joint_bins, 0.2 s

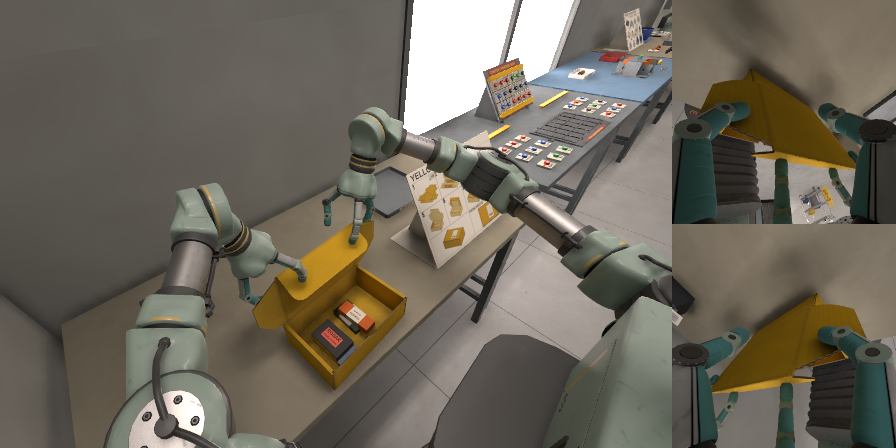R joints 97 25 -72 66 -118 120 -17, 598 -112 222, 0 36 -93, -93 -34 -13, 89, tips 0 -52 147, 45 25 147, -44 30 147. L joints 108 25 -96 65 -92 103 -13, 600 102 223, 0 -36 -93, 93 -35 13, 89, tips 0 52 147, 46 -25 146, -44 -30 147. Torso joints 267. Base. Camera 199 289 703, 57 -52 -64, -71 -70 -6

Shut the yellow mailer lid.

128 123 127 121 128 136 149 155 128 128 128 128 128 128 128 127 128 128 121 125 120 130 138 148 155 128 128 128 128 128 128 128 129 128 128 128 128 128
